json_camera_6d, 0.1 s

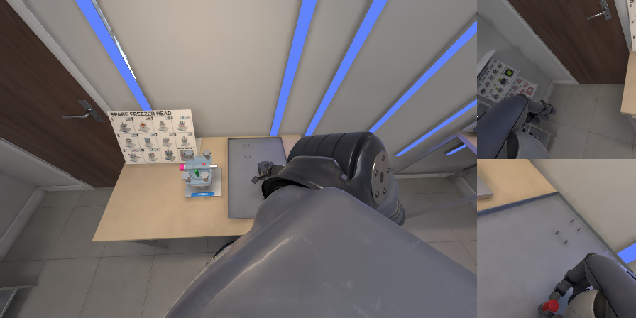R 124 91 856, 0 56 83, -30 -79 53, 4, tips 15 33 124, 16 59 125, 6 44 68, -10 40 60, -21 40 54. L -571 280 130, 0 55 83, 74 56 -37, 96, tips 15 12 123, 21 -106 124, 4 -106 125, -13 -107 122, -28 -104 102. Base. Head -48 56. Camera 799, 0 -55 -83
{"right": {"position": [0.124, 0.091, 0.856], "rotation": [-0.953, 0.250, -0.169, -0.302, -0.793, 0.529], "gripper": 0.004, "thumb": [0.015, 0.033, 0.124], "index": [0.016, 0.059, 0.125], "middle": [0.006, 0.044, 0.068], "ring": [-0.010, 0.040, 0.060], "little": [-0.021, 0.040, 0.054]}, "left": {"position": [-0.571, 0.280, 0.130], "rotation": [0.668, -0.620, 0.412, 0.744, 0.556, -0.370], "gripper": 0.096, "thumb": [0.015, 0.012, 0.123], "index": [0.021, -0.106, 0.124], "middle": [0.004, -0.106, 0.125], "ring": [-0.013, -0.107, 0.122], "little": [-0.028, -0.104, 0.102]}, "base": [0.000, 0.000, 0.000], "head": [-0.839, 0.985]}

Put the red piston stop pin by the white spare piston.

{"right": {"position": [0.124, 0.082, 0.843], "rotation": [-0.953, 0.251, -0.168, -0.302, -0.793, 0.529], "gripper": 0.000, "thumb": [0.016, 0.040, 0.122], "index": [0.017, 0.051, 0.123], "middle": [0.006, 0.044, 0.065], "ring": [-0.010, 0.041, 0.057], "little": [-0.021, 0.041, 0.052]}, "left": {"position": [-0.571, 0.280, 0.130], "rotation": [0.668, -0.620, 0.412, 0.744, 0.557, -0.370], "gripper": 0.096, "thumb": [0.015, 0.012, 0.123], "index": [0.021, -0.106, 0.124], "middle": [0.004, -0.106, 0.125], "ring": [-0.013, -0.107, 0.122], "little": [-0.028, -0.104, 0.102]}, "base": [0.000, 0.000, 0.000], "head": [-0.839, 0.985]}
